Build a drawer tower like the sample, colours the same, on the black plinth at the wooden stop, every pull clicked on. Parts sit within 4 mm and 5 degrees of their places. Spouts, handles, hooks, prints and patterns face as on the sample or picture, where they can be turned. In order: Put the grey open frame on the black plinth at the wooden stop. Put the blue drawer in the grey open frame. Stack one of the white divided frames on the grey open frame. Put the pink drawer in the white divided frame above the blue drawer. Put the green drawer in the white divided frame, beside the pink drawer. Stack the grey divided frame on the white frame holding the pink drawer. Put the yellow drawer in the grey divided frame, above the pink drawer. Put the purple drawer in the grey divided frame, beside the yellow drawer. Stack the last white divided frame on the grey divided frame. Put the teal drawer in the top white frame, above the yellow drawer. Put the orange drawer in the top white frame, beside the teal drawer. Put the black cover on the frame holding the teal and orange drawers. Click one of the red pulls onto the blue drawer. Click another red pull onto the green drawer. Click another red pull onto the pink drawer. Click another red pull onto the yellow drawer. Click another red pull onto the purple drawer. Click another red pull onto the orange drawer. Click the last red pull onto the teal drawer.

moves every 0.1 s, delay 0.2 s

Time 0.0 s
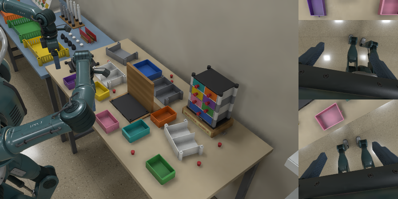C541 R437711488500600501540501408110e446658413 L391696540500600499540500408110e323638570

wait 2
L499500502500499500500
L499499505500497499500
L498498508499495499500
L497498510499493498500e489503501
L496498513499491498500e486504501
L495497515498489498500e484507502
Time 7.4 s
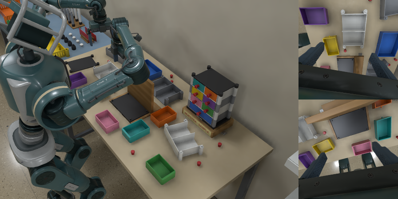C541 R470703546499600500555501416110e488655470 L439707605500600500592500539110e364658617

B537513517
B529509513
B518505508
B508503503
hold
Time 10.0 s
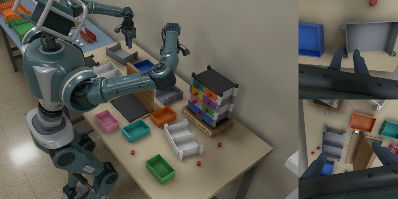C541 R525708542500600501453501412110e512660468 L471744653500600499444500583026e400672635

L502507502
L501503500
hold
hold
L500506500
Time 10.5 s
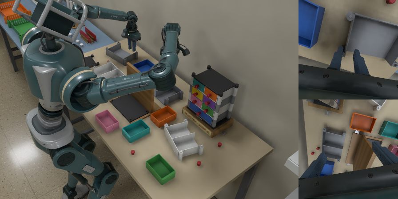C541 R525708542500600501453501412110e512660468 L475751656500600499428500569026e407677632

L501515499
L501526499
L501531500500500499500
L500528500
L500521500
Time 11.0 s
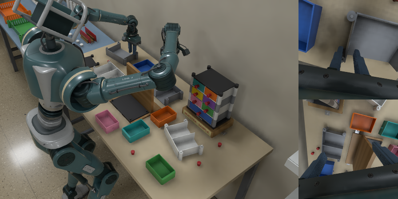C541 R524708542500600501453501412110e512660468 L476759656500600499428500570026e408680632

L500514500
L500508500
L500503500
hold
L500500500500500500474
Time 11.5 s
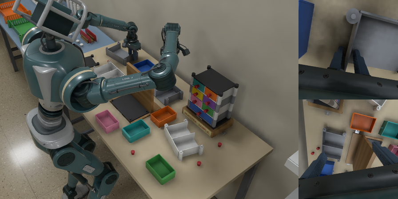C541 R524708542500600501453501412110e512660468 L476768656501600499428501570026e409686631

L500500500
hold
hold
hold
hold
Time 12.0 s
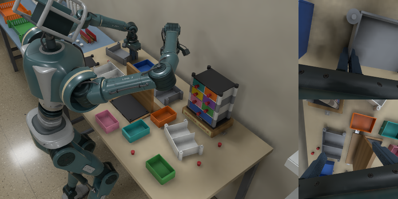C541 R524708542500600501453501412110e512660468 L476768655501600499428501570003e409686631

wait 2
L500499500
L500493500
L500485500
L500474500
L500467500
L500470500
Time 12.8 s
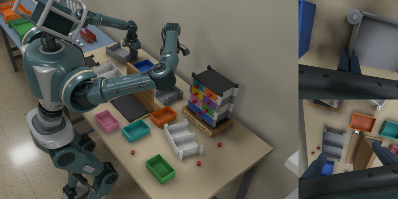C541 R525708542500600501453501412110e512660468 L476765656501600499428501570002e408684632

L500480499
L500491500
hold
hold
hold
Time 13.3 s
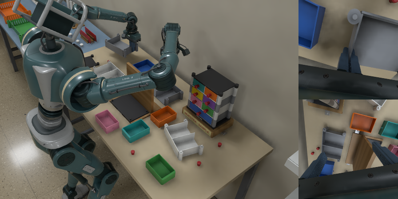C541 R524708542500600501453501412110e512660468 L476752655501600499428501570002e406678633

hold
L497496495500503501500
L495491489500508501500
L491483480500516500500e484482505
L486476471499524499500e477477507
L483471464499532498500
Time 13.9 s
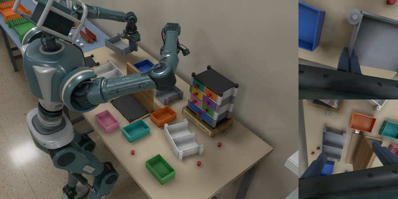C541 R525708542500600501453501412110e512660468 L475751653500600499432501573002e405676633

L481469460498539498500
L481469459498542498500
L482472461498542497500
L483473462498543496500
L483475463498542495500e480492502
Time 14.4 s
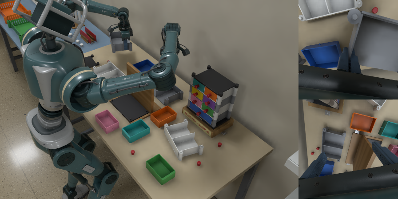C541 R524708542500600501453501412110e512660468 L465736634503600497488504599002e390665637

L483476463499543495500e481494502
L483478464500542494500e484496501
L482479463500542494500e485496501
L481480462501542494500e487495500
L481481462502542494500
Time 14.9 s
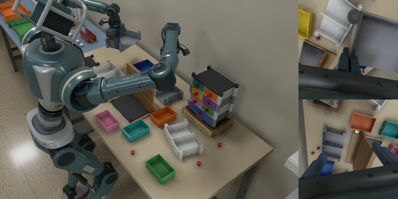C541 R524708542500600501453501412110e512660468 L456722613508599490565502576002e379662638

L481482462502541494500
L482484462502541494500
L482487460503542494500
L483491459504541494500e507493497
L485495459504541494500e513491495
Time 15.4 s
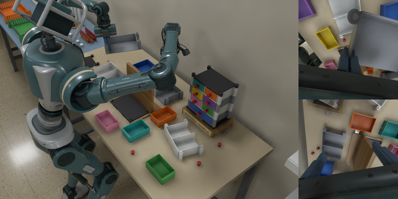C541 R524708542500600501453501412110e512660468 L445712592511598486599490506002e374660638

L489501458505542495500e523492494
L493508458506540497500e535492491
L501519462506531499500
L509530466505520501500
L517540472504510502500
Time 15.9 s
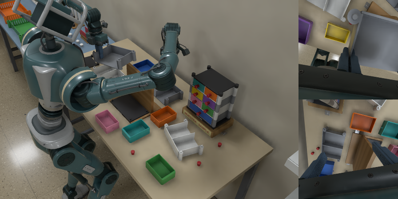C541 R524708542500600501453501412110e512660468 L438712570509599488573485433002e385656635

L523546478504503502500
L526549483504500503500e547516477
L527549488504499502500e540519478
L526547493503499502500e532524482
L522542496502499501500e524523485
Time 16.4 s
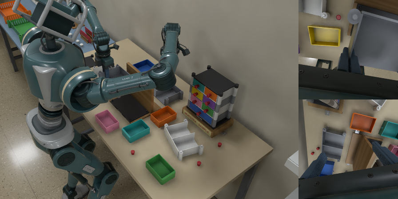C541 R525708542500600501453501412110e512660468 L447733555502600495558495419002e414661624

L516532498501499500500
L509520500501499500500
L504509501
hold
hold
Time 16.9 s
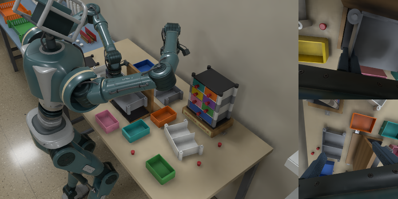C541 R525708542500600501453501412110e512660468 L457753553499600499559500419002e426671616

hold
L501506502
L501513503
L501516503
L501514502
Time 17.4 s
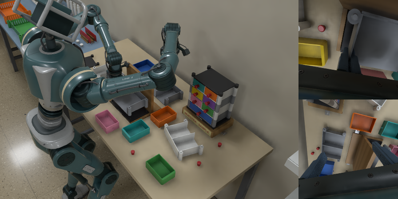C541 R524708542500600501453501412110e512660468 L457756553499600499559500419002e426672616

L501512501
L501509500
L500509500
L499510500
L499511501
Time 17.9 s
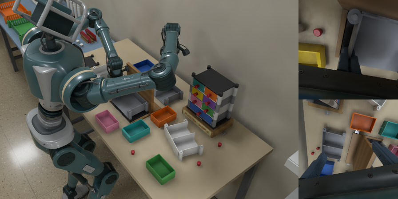C541 R524708542500600501453501412110e512660468 L458762554499600499559499419002e427677616

L499512501
hold
hold
L499508501
L499506501
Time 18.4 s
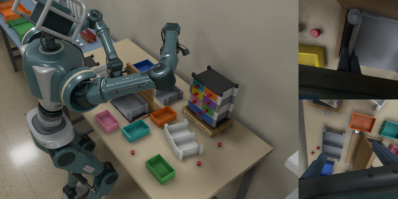C541 R524708542500600501453501411110e512660468 L458764553499600499559499419002e428678616

L499504501
L499503501
L499502501
hold
hold
L499503501500500500518
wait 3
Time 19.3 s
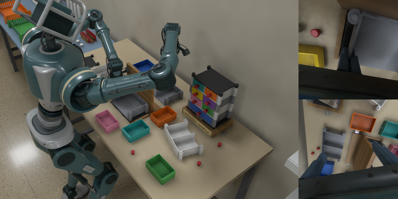C541 R524708542500600501453501412110e512660468 L458764554499600499559499419003e428678616

L500499500
hold
L500495500
L500488500
L500479500500500500506
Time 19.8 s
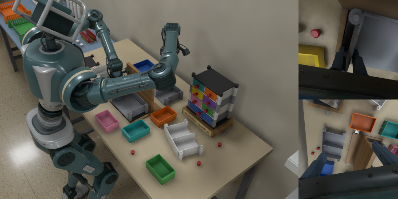C541 R524708542500600501453501412110e512660468 L458765554499600499559499419020e428679616

L500470501
L497465505500499499500e488476508
L491464514499498497500e477474516
R500500500 L487464524498491495500
L487464535497481494500
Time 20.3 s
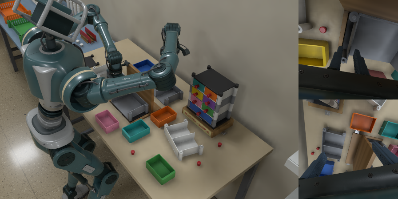C541 R525708542500600501453501411110e512660468 L457752555500600499560499420026e424671618

L493469541496474494500
L503479542495470495500
L516492541494468497500
L530503542495465500500e489507507
L539512541496463502500e506508500
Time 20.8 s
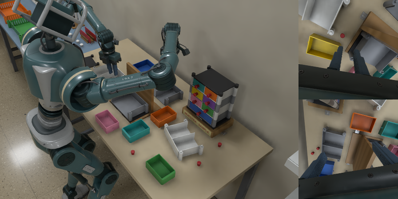C541 R524708542500600501453501412110e512660468 L453735573512599495584487447026e400662632

L543518537497464504500e520510494
L545521534498467506500e530512489
L546522531499469507500e538514483
L544524527500470507500
L539525522501471506500
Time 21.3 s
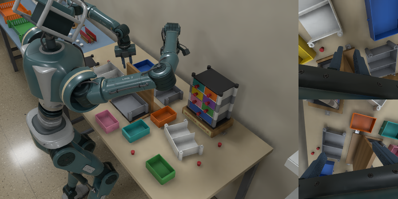C541 R525708542500600501453501412110e512660468 L474741594510599496599491512026e404668632

L529523515502477505500
L517519508502485503500
L507512502501492500500
L502506500
hold
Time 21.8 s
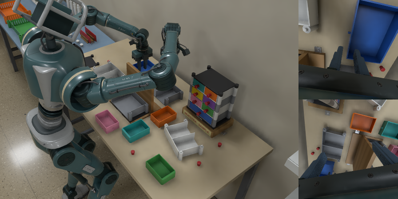C541 R525708542500600501453501412110e512660468 L492753605500600499583501555026e421677622

hold
hold
hold
L500505500
L500511499500500501500
L500518499
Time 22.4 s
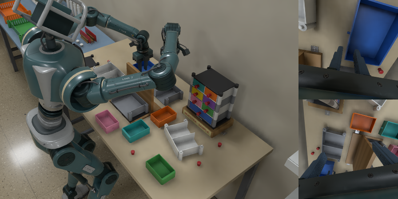C541 R525708542500600501453501412110e512660468 L492755606501600499582500557026e422678622

L500522500
L500519500
L500513500
L501508500500500500500
L501506500
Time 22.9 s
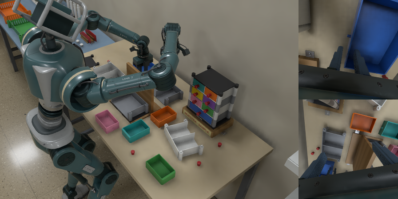C541 R525708542500600501453501412110e512660468 L492764605500600499582501557026e423683621

L500504500
hold
hold
L500499500500500500474
hold
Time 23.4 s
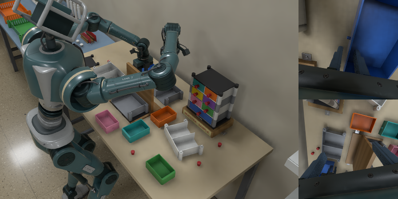C541 R525708542500600501453501412110e512660468 L492766605500600499582501557026e424685620

hold
hold
hold
hold
hold
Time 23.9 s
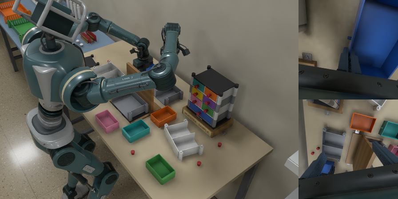C541 R525708542500600501453501412110e512660468 L493766605500600499582501557002e424684620

hold
L500499500
L500494500
L500486500
L500474500
L500466500
L500471500
L500481500
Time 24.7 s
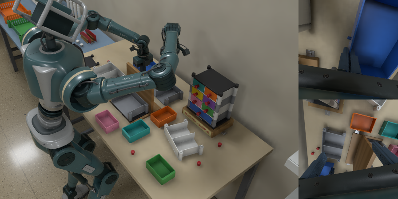C541 R525708542500600501453501412110e512660468 L493760605500600499582501557002e423681621

L500491500
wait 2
L500500500
hold
L501497499
L502492497499500501500
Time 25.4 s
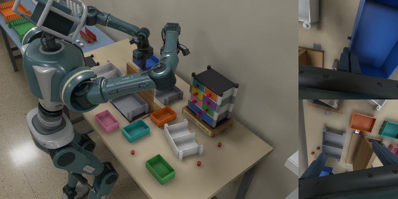C541 R525708542500600501453501412110e512660468 L492751605500600499582501557002e422676622

L503483494497499504500
L504475492495499507500
L505474491494499508500
L504480493496499505500
L502489496498500502500
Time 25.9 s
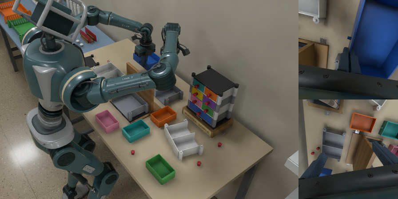C541 R525708542500600501453501412110e512660468 L494743603492600494581510558002e424675619

hold
L500499500
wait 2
B497498500
B489491500
B479483500
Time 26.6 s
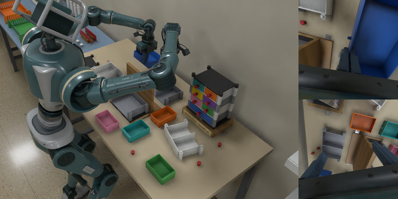C541 R525708542500600501453501412110e512660468 L495738601489599491580514558002e427674616

L500499497501500500500 B473477500
B472477500
L500500500 B478482500
B489491500
hold
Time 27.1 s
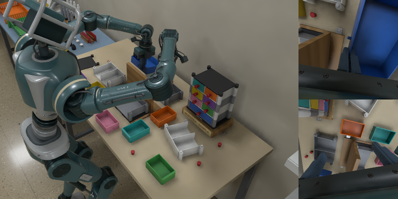C541 R521708526500600501453501412110e509660454 L491738585489599491580514558002e424674602

hold
hold
hold
hold
hold
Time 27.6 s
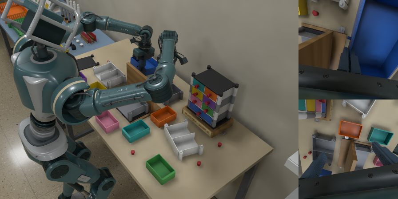C541 R520708525500600501453501412110e508660451 L491738584489599491580514558002e423674599

L499492499
L498482497
L496467494
L492455490
L486450482
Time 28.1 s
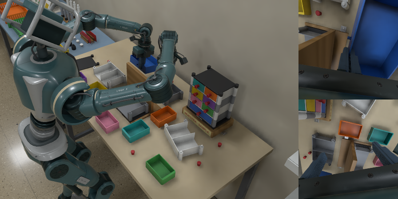C541 R520708525500600501453501412110e508660451 L490733583489599491580514558002e422672599

L481450475
L476454469
L472459465
L469467460499500501500e486474498
L467475455
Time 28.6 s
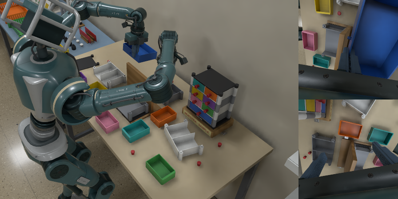C541 R520708525500600501453501412110e508660451 L480707571489599492580514558002e416658600

L466488452499500502500
L466500451
L469515452499500502500
L471526453
L474535456498500502500e511503492
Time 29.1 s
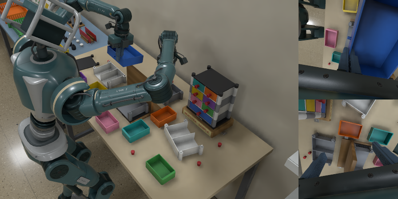C541 R520708525500600501453501412110e508660451 L462700546487599491580516558002e411647598

L476541459
L479545463
L482547465499499501500
L484548467
L485549469499500501500
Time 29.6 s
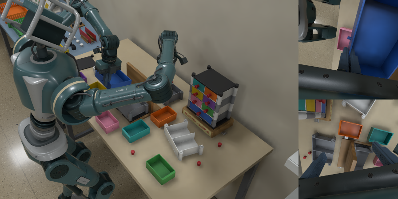C541 R520708525500600501453501412110e508660451 L449721523484598489579519558002e418650593

L488548473
L492544478e520516478
L498531487e513512484
L503518495e507509493
L503508500e502504499
